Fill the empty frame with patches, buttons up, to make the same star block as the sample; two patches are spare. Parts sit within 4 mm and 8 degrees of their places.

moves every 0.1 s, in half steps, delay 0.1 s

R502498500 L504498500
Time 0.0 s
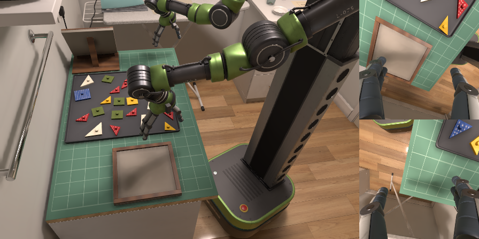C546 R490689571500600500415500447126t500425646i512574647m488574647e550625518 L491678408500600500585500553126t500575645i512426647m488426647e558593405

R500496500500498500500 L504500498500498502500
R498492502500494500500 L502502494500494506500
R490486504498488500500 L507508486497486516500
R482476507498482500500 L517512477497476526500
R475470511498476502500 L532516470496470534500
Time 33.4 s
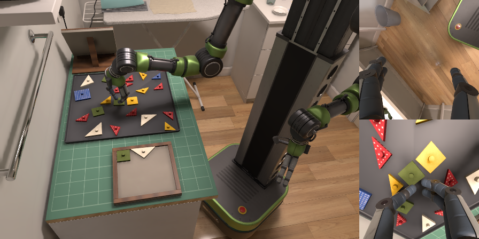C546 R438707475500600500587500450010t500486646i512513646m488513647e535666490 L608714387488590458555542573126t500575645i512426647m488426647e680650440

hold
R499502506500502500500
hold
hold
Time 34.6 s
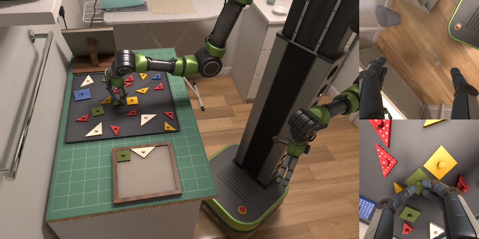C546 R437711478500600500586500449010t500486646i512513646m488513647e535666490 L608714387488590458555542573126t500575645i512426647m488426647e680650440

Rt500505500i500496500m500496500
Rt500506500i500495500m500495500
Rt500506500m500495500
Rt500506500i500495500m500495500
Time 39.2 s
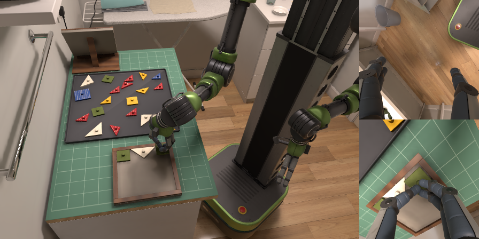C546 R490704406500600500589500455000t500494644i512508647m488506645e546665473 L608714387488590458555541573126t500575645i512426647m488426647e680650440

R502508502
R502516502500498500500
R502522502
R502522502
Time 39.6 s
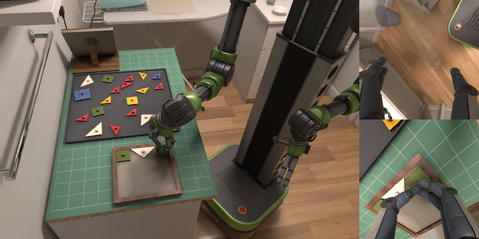C546 R490706406500600500590500456000t500494644i512508647m488506645e546665473 L608714387488590458555541573126t500575645i512426647m488426647e680650440

R502518509
R502514513
R501510515
R502508511m500499500
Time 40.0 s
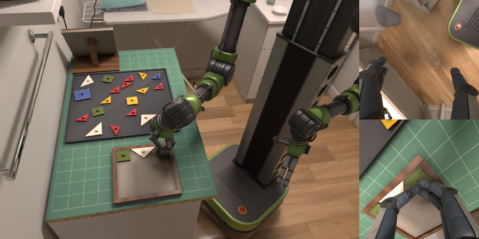C546 R491708408500600500590500456000t500494644i512508647m488506645e547666475 L608714387488590458555541573126t500575645i512426647m488426647e680650440

Rt500500499i500499499m500501500
Rt500495501i500502500m500505501
Rt500492501i500505500m500507501
Rt500492501
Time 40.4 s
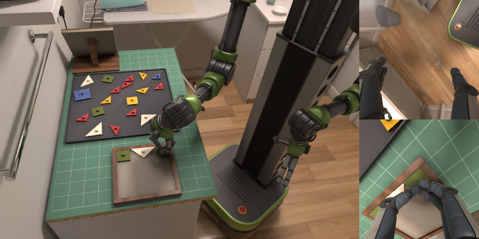C546 R491709408500600500590500456002t500491645i512509646m488509646e547666475 L608714387488590458555541573126t500575645i512426647m488426647e680650440

hold
Rt500498500
Rm500501500
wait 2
R500488502
R500476502
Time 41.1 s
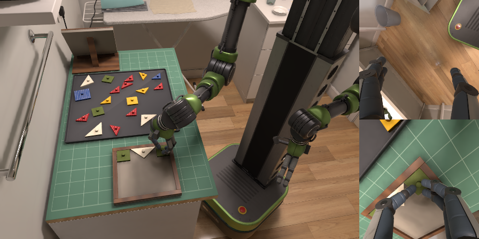C546 R491709408500600500590500456010t500486645i512513647m488513646e547666475 L608714387488590458555541573126t500575645i512426647m488426647e680650440

R496462509500502500500
R488458520500506500500
R474456542500512500500
R456462567500520500500
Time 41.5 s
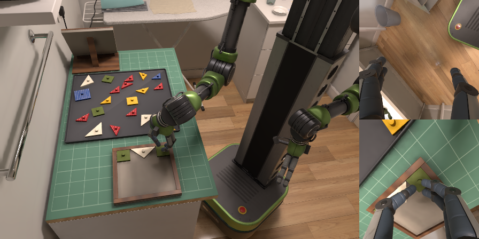C546 R490704410500600500589500454010t500486645i512513647m488513646e547666475 L608714387488590458555541573126t500575645i512426647m488426647e680650440

R437470596500528500500
R422480619500536500500
R413488636500540500500
R407494643500544500500
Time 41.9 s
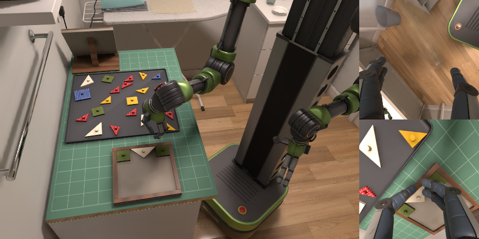C546 R480699424500600500581499441010t500486645i512513647m488513646e545666480 L608714387488590458555541573126t500575645i512426647m488426647e680650440

R407498645502544500500
R405500645502546502500
R405500645502544502500
R404500647502544502500
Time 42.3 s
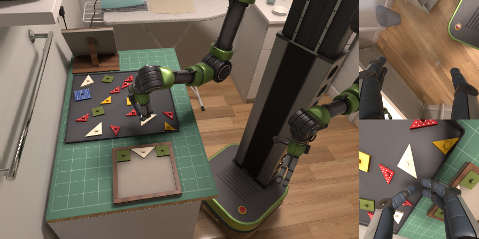C546 R465699447501600499564499424010t500486645i512513647m488513646e541666484 L608714387488590458555542573126t500575645i512426647m488426647e680650440

R404498647502542500500
R404498647502542500500
R404498647502540500500
R404500647502538502500
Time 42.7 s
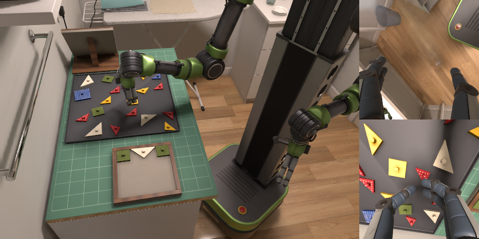C546 R449699470501600499545499411010t500486645i512513647m488513646e533665486 L608714387488590458555542573126t500575645i512426647m488426647e680650440

R404508647502536502500
R405518645502534502500
R407526643502532500500
R410530637502528500500
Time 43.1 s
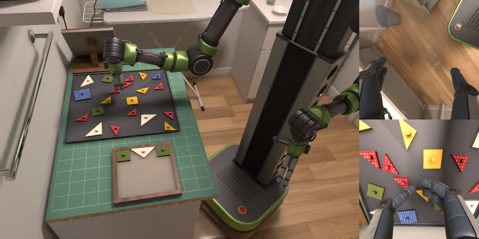C546 R434701493500600499527499404010t500486645i512513647m488513646e520660491 L608714387488590458555542573126t500575645i512426647m488426647e680650440

R419530625502524502500
R429528606502520502500
R443522585502516502500
R457518563502512502500 L502500500
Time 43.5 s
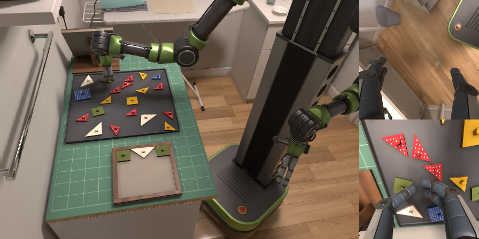C546 R421706512501600500513499401010t500486645i512513647m488513646e508654496 L608714387488590458555542573126t500575645i512426647m488426647e680650440

R474512542
R485508526
hold
hold
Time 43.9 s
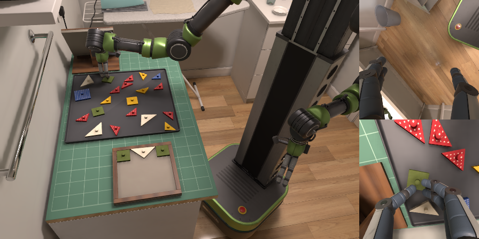C546 R417708519500600500509500400010t500486645i512513647m488513646e504651498 L608714387488590458555541573126t500575645i512426647m488426647e680650440

R502498500500502500500
R502498500
hold
hold
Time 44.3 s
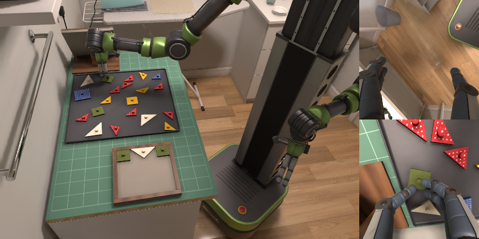C546 R416708519500600500509500400010t500486645i512513647m488513646e504651498 L608714387488590458555541573126t500575645i512426647m488426647e680650440

hold
hold
hold
R504496499
hold
hold
R502498498
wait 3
R504504501
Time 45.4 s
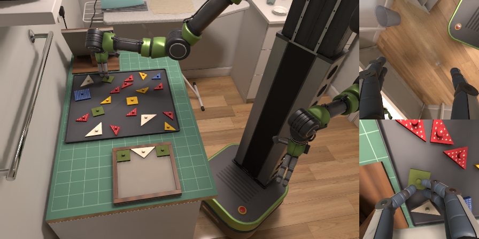C546 R416708519500600500509500400010t500486645i512513647m488513646e504651498 L608714387488590458555541573126t500575645i512426647m488426647e680650440

R504512501
R504516501
R504514501
hold
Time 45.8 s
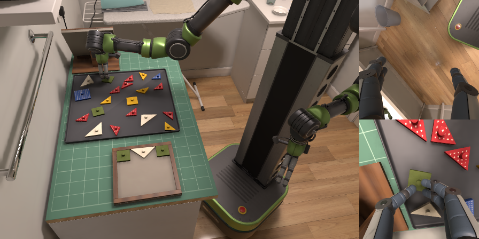C546 R416711519500600500509500400010t500486645i512513647m488513646e504651498 L608714387488590458555541573126t500575645i512426647m488426647e680650440

hold
hold
Rt500504500i500496500m500496500
Ri500495500
Rt500504500i500495500m500495500
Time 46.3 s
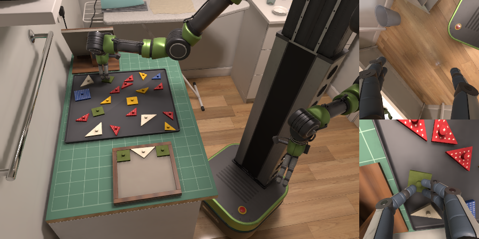C546 R417711519500600500509500400005t500488645i512511647m488511647e504651498 L608714387488590458555541573126t500575645i512426647m488426647e680650440

Rt500505500i500495500m500495500
Ri500495500m500495500
Rt500502500i500499500
Rt500502498i500497498m500499499
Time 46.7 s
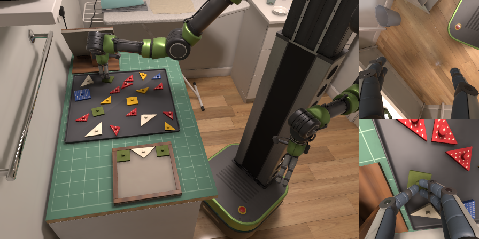C546 R417711519500600500509500400000t500491646i512508647m488505647e504651498 L608714387488590458555542573126t500575645i512426647m488426647e680650440

Rt500503498i500497498m500499499
Rt500505498i500495498m500498499
hold
hold
Rt500503499
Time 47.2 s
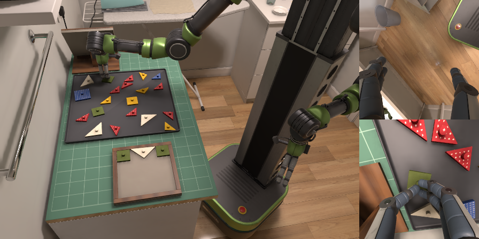C546 R417711519500600500509500400000t500493645i512507647m488504646e504651498 L608714387488590458555542573126t500575645i512426647m488426647e680650440

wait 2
R502492498
R502482498
R502464498
R502450500
R502446500
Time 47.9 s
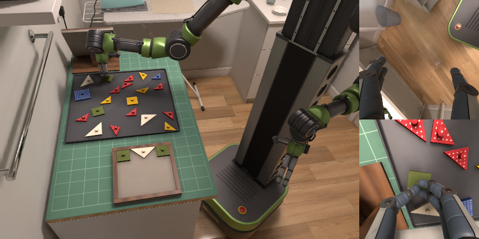C546 R417707519500600500509500400000t500493645i512507647m488504646e504651498 L608714387488590458555541573126t500575645i512426647m488426647e680650440

R502454500
R504468501
hold
hold
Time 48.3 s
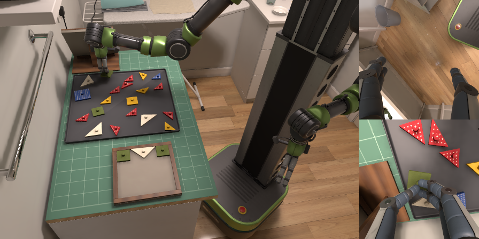C546 R417701519500600500509500400000t500493645i512507647m488504646e504651498 L608714387488590458555542573126t500575645i512426647m488426647e680650440

hold
hold
R506488491500496500500
R512480478500494500500
R527480454500486500500
